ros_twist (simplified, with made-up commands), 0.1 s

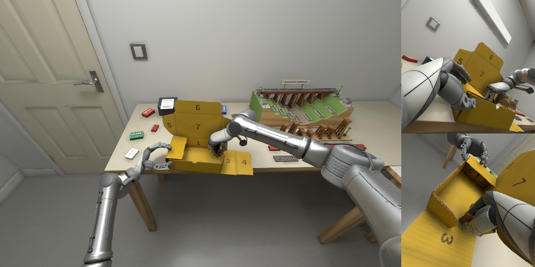R 682 -98 868, 4 -7 -100, 19 98 -6, 0, tips 17 41 134, 24 55 134, 6 55 133, -12 53 130. L 624 125 927, 20 -97 -15, -88 -11 -47, 48, tips 13 -19 134, 25 -83 135, 6 -84 135, -11 -103 131. Base. Camera 134 -1 1480, 75 -2 -66, -2 -100 0

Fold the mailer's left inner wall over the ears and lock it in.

right_twist: {linear: {x: 0.000, y: 0.000, z: 0.000}, angular: {x: 0.00, y: 0.00, z: 0.00}}
right_gripper: {position: 0.000}
right_thumb: {thumb_x: 0.000, thumb_y: 0.000, thumb_z: 0.000}
right_index: {index_x: 0.000, index_y: 0.000, index_z: 0.000}
right_middle: {middle_x: 0.000, middle_y: 0.000, middle_z: 0.000}
right_ring: {ring_x: 0.000, ring_y: 0.000, ring_z: 0.000}
left_twist: {linear: {x: 0.015, y: 0.000, z: 0.009}, angular: {x: 0.23, y: 0.12, z: 0.00}}
left_gripper: {position: 0.053}
left_thumb: {thumb_x: -0.011, thumb_y: 0.014, thumb_z: -0.001}
left_index: {index_x: 0.000, index_y: 0.000, index_z: 0.000}
left_middle: {middle_x: 0.000, middle_y: 0.000, middle_z: 0.000}
left_ring: {ring_x: 0.001, ring_y: 0.053, ring_z: 0.000}
cmd_vel: {linear: {x: 0.000, y: 0.000}, angular: {z: 0.00}}
